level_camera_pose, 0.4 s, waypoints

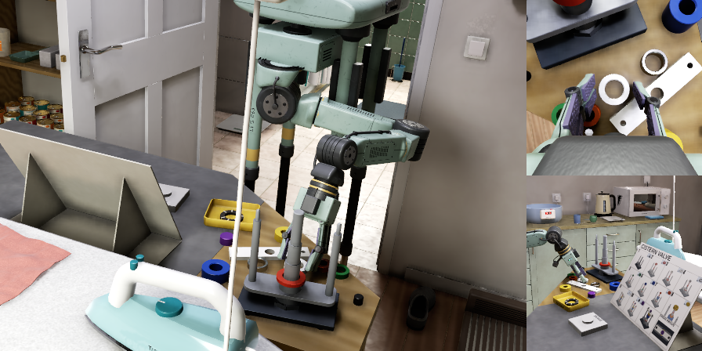R 134 733 1136, -28 86 -42, -84 0 55, 61. Camera 760, 3 43 90, 100 -8 0
R534683534472586458416500555061

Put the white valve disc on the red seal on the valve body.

R534683534472586458416500554046
